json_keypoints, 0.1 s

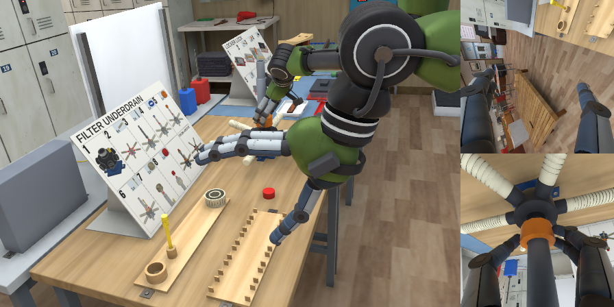R 445 -500 124, 45 -13 -89, 31 95 2, 45, tips 0 -32 145, 12 31 146, -12 31 146. L 355 223 316, 83 1 -56, -56 0 -83, 126, tips 0 75 145, 12 -74 147, -12 -74 147. Base. Camera 257 630 590, 24 -86 -45, -97 -22 -10
{"right": {"points": [390.8, -485.1, 230.0, 434.5, -531.3, 123.1, 454.7, -469.0, 124.4], "thumb": [0.0, -31.9, 144.8], "index": [11.5, 30.8, 146.1], "middle": [-11.5, 30.6, 146.4]}, "left": {"points": [255.8, 222.6, 383.0, 314.5, 223.4, 255.4, 396.1, 223.4, 376.5], "thumb": [0.0, 75.2, 145.4], "index": [11.5, -74.0, 146.6], "middle": [-11.5, -74.0, 146.6]}, "base": [0.0, 0.0, 0.000]}

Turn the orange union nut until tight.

{"right": {"points": [403.8, -460.0, 230.1, 425.5, -517.5, 123.9, 462.4, -482.2, 124.5], "thumb": [0.0, -12.2, 139.6], "index": [11.5, 16.5, 142.8], "middle": [-11.5, 16.2, 142.6]}, "left": {"points": [256.2, 222.9, 382.9, 314.8, 223.6, 255.2, 396.5, 223.7, 376.4], "index": [11.5, -74.1, 146.5], "middle": [-11.5, -74.1, 146.5]}, "base": [-0.1, 0.1, 0.000]}
